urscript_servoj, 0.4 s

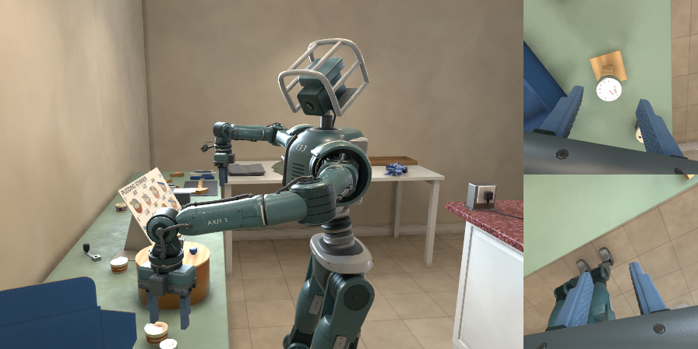R joints 100 84 -90 122 -83 98 54, 348 -365 250, 0 1 -100, -27 -96 0, 43. L joints 96 67 -106 75 95 -81 -107, 485 490 160, 0 0 -100, -91 41 0, 62. Torso joints 489. Base. Camera 386 1313 654, -11 -97 -22, -99 11 1
servoj([1.7500, 1.4599, -1.5722, 2.1218, -1.4541, 1.7098, 0.9409]) # right
rq_move(156) # right
servoj([1.6783, 1.1697, -1.8455, 1.3069, 1.6564, -1.4150, -1.8719]) # left
rq_move(112) # left
set_torso([0.489])
set_base([0.000, 0.000, 0.0000])

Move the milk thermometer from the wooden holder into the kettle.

servoj([1.7502, 1.4584, -1.5727, 2.1222, -1.4548, 1.7100, 0.9433]) # right
servoj([1.6231, 1.1479, -1.8465, 1.2562, 1.6615, -1.3634, -1.9007]) # left
